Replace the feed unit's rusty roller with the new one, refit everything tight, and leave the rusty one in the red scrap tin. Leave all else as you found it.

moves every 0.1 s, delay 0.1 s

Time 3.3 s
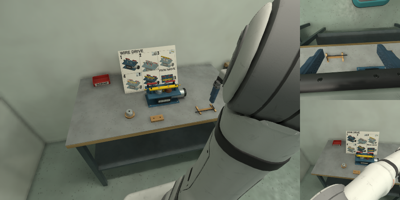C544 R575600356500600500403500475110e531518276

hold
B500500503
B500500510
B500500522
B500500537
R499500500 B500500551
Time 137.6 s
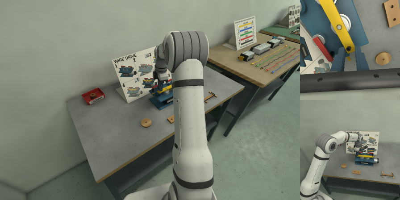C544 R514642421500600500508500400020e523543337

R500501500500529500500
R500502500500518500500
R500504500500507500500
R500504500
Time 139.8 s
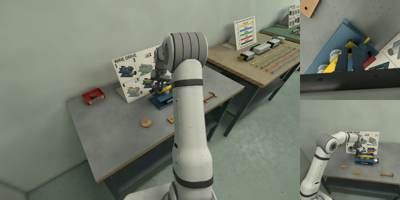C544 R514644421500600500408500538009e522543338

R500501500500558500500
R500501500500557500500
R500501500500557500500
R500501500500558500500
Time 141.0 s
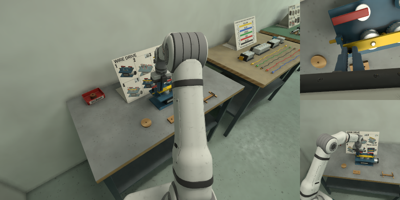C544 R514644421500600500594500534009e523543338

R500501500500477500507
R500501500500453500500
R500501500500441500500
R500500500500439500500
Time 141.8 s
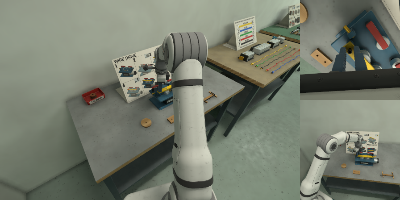C544 R514645421500600500478500598016e523543338

R500500500500439500500
R500500500500439500500
R500500500500439500500
R500500500500439499500
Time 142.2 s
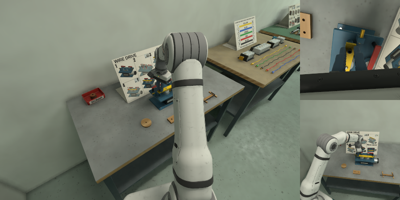C544 R514645421500600500410500543016e523544338

R500500500500439499500
R500499499500439500500
R501499499500439500500
R501500500500439500500
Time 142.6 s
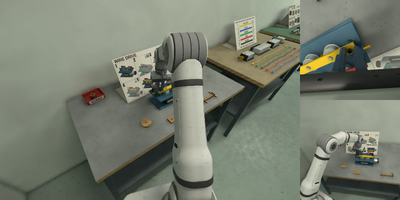C544 R514645421500600500410500456016e523543338

R500500500500439500500
R500500500500439500500
R500499500500439499500
R500500500500439499500
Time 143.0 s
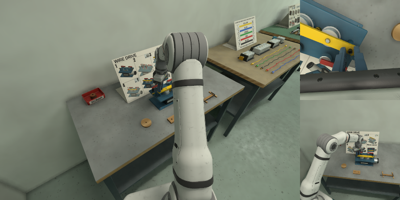C544 R514645421500600500478500402016e523544338

R500500500500439500500
R500500500500439500500
R500499500500439500500
R499500500500439500500
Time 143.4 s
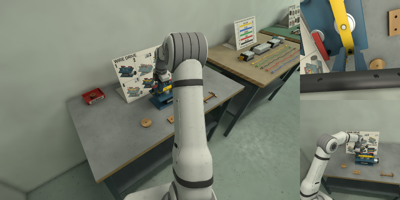C544 R514645421500600500563500422016e522544338

R500500499500439500500
R500500499500443500500
R500499500500464500500
R500500500500486500500
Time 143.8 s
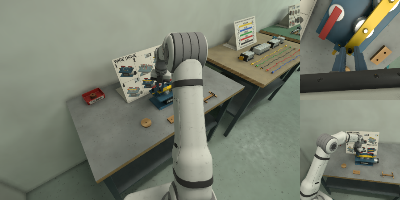C544 R514645421500600500599500486016e522544338

hold
hold
R500499500501502500484
R500499500500506500500
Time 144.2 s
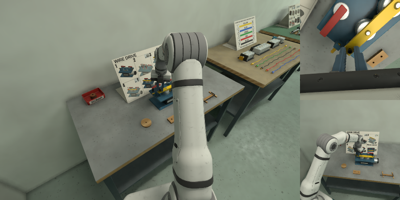C544 R514645421500600500599500487011e522543338

R500499500500525500500
R500499500500546500500
R500499500500558500500
R500499500500561500500
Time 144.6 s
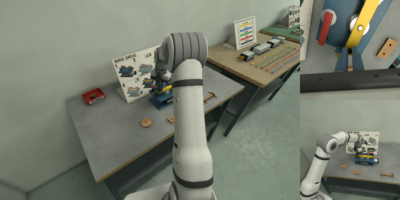C544 R514645421500600500569500428008e522544338

R500499500501561500500
R500499500500561500500
R500499500500561500500
R500499500500561500500
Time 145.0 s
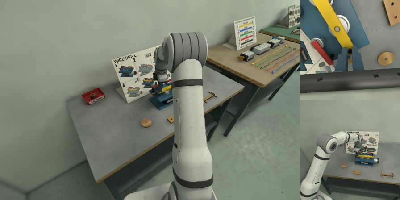C544 R514645421500600500486500401008e522544338

R500499500501561500500
R500499500501561501500
R500499500500561501500
R500499500500561500500
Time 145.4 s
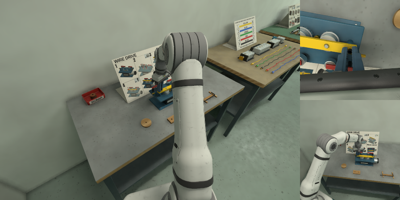C544 R514645421500600500420500440008e523543338

R500499500500561500500
R500499500500561500500
R500499500500561500500
R500499500501561501500
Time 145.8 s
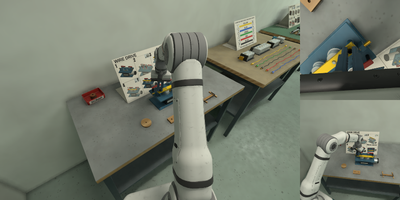C544 R514645421500600499403501525008e522544338

R500499500501561500500
R500499500500561500500
R500499500500561501500
R500499500501561501500
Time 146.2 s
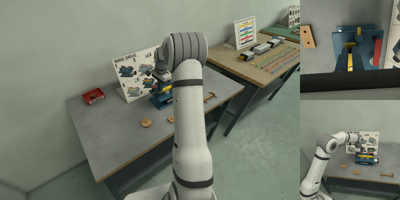C544 R514645421500600500459500591008e522544338

R500499500501561500500
R500499500500561500500
R500499500500561500500
R500499500500561500500
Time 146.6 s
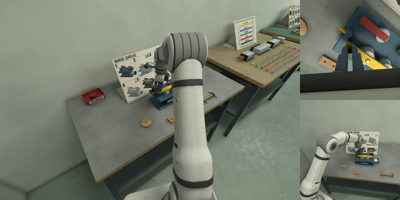C544 R514645421500600500546500589008e522544338

R500499500500561500500
R500499500501557500500
R500499500501535500500
R500499500500508500514
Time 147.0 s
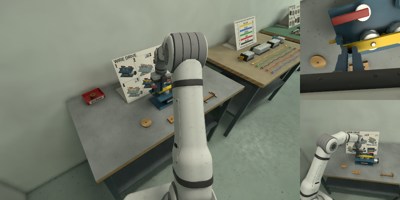C544 R514645421500600500594500533008e522543338

R500499500500477500507
R500499500500453500500
R500499500500442500500
R500500500500440500500
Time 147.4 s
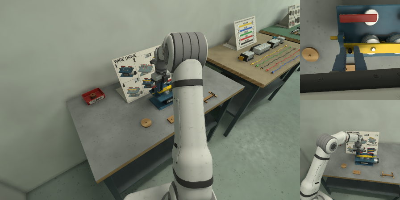C544 R514645421500600500553500585015e522543338

R500500500500439500500
R500500499500439500500
R500500499500439500500
R500500500500439500500
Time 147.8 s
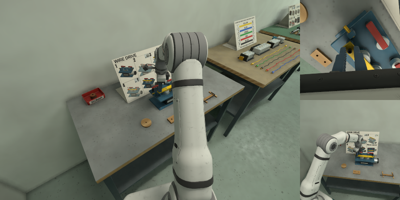C544 R514645421500600500478500597015e523543338

R501500500500439499500
R501500500500439499500
R500499500500439500500
R500499500499439500500
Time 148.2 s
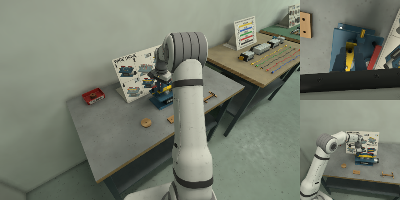C544 R514645421500600500410500543015e523543338

R500500500500439499500
R499500500500439500500
R500500499500439500500
R501500500500439500500
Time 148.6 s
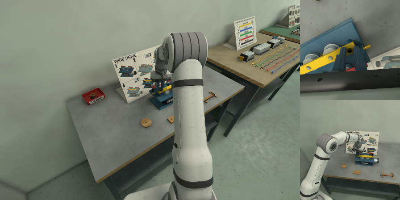C544 R514645421500600500416500446015e523543338

R500500500500439499500
R500500500500439499500
R500500499500439500500
R500499499500439500500
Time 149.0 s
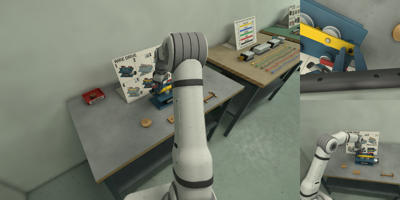C544 R514645421500600500489500401015e523544338

R500499500500439500500
R500500500500439500500
R500500500500439500500
R500500500500439500500
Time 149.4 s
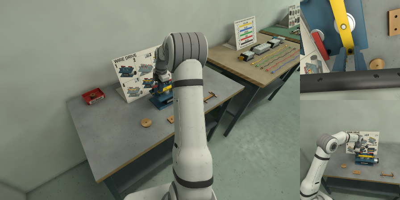C544 R514645421500600500563500422015e523544338

R500499500501439500500
R500500500501443500500
R500500500500464499500
hold
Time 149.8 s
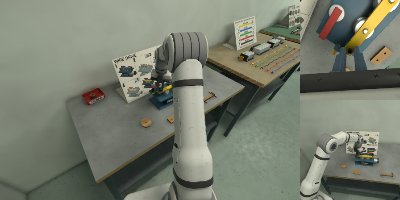C544 R514645421500600500599500487015e522544338

R500500500500498500500
hold
hold
R500499500500501500485
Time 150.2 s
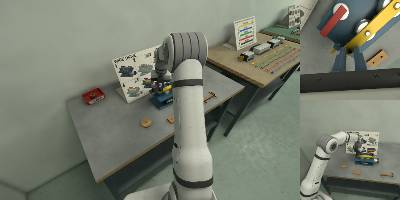C544 R514645421500600500599500488015e523544338

R500499500500506500500
R500500500500526500500
R500500500500546500500
R500500500500557500500
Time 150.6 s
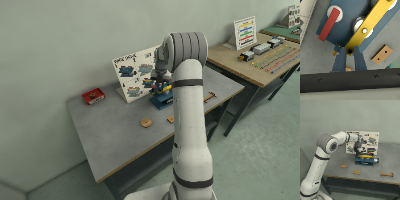C544 R514645421500600500589500454010e522544338

R500500499500560500500
R500500500500561500500
R499500500500561500500
R499500500501561500500
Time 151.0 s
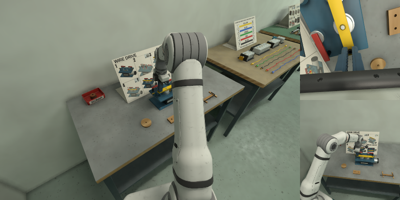C544 R515645421500600499520499402008e522544338

R499500500501561501500
R499500500501561501500
R499500500500561501500
R499500501500561500500
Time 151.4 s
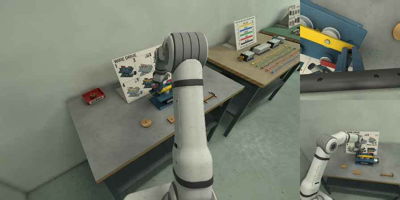C544 R514645421500600500436500423008e522543338

R499500501500561500500
R500500501500561501500
R500500501501561501500
R500500501501561500500
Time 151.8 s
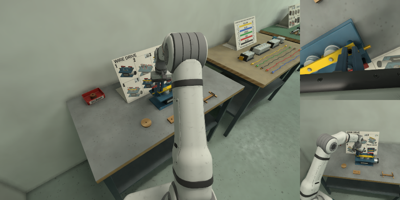C544 R514645421500600500401500514008e523544338

R500500501501561500500
R500500501500561500500
R501500501500561500500
R501500501501561500500
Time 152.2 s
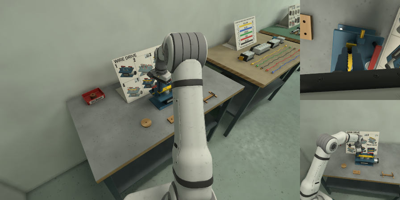C544 R514645421500600499440501580008e522544338

R501500501501561500500
R501500501501561500500
R501500500501561500500
R501500500501561500500
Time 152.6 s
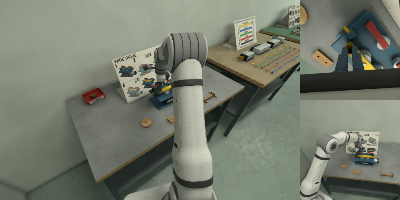C544 R514645421500600500525500597008e522544338

R501500500500561500500
R501500500500561500500
R501500500500557500500
R501500499500536500500
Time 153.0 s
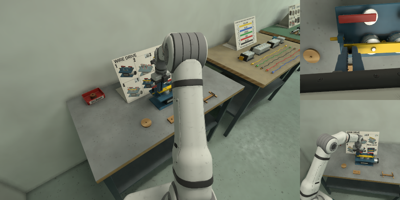C544 R514645421500600500590500543008e523544338

R501500499500509500514
R500500499500477500507
R500500499500452500500
R500499500500441500500
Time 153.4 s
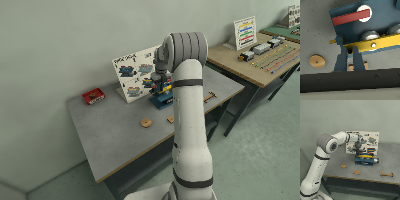C544 R514645421500600500571500571015e522544338

R500499500500439500500
R500500500500439500500
R500500500500439500500
R500500500500439500500
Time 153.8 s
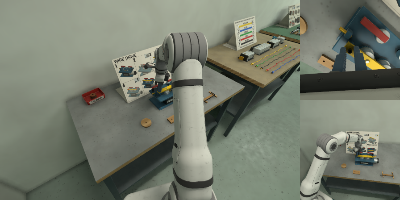C544 R514645421500600500500500600015e523544338

R500500500500439499500
R500500500500439499500
R500499500500439500500
R500499499500439500500
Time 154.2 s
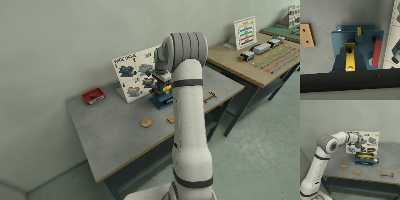C544 R514645421500600500422500562015e523544338

R501500499500439500500
R500500500500439500500
R500500500500439499500
R500500500500439499500
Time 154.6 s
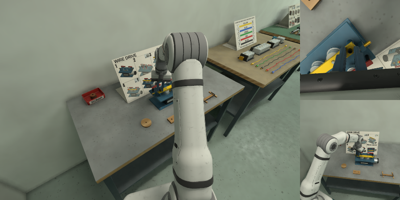C544 R514645421500600500403500477015e522543338

R500499500500439500500
R500499500500439500500
R500500500500439499500
R500500500500439499500
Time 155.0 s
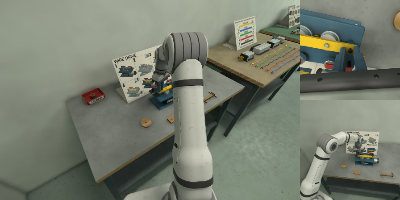C544 R514645421500600500457500410015e522543338

R500500500500439500500
R500500499500439500500
R500500499500439500500
R500499500500439499500
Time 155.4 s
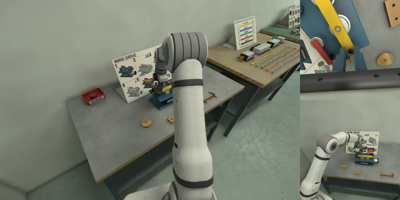C544 R514645421500600500544500410015e523544338

R500499500500439499500
R500500500500439500500
R500500500500443500500
R501500500500464500500
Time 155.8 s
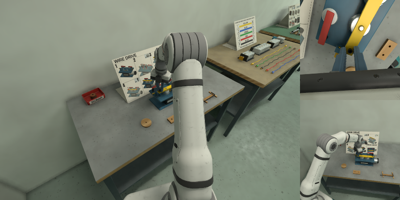C544 R514645421500600500599500484015e522544338

hold
R500500500500498500500
hold
hold
R500499499500501500485
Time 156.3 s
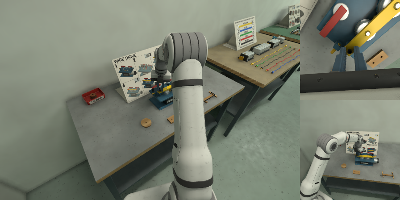C544 R514645421500600500599500489015e522544338

R500499499500506500500
R500500500500526500500
R500500500500546500500
R500500500500557500500
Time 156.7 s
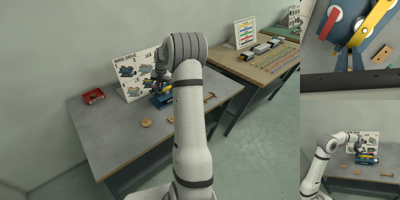C544 R514645421500600500589500454009e522544338

R500500500500560500500
R500500500500561500500
R500500500501561500500
R500500500501561500500
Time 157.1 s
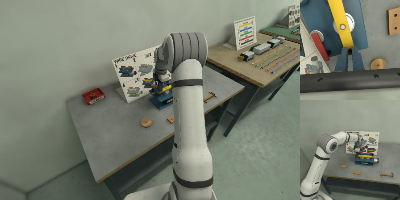C544 R514645421501600500509500400009e522544338

R500500500500561501500
R500500500500561501500
R500500500500561500500
R500500500500561500500
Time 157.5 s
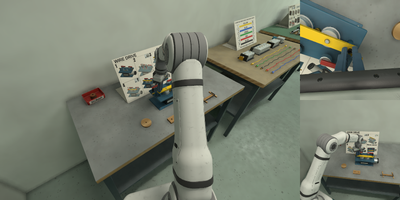C544 R514645421500600500436500423009e522544338

R500500500500561500500
R500500500500561500500
R500500500501561500500
R500500500501561500500
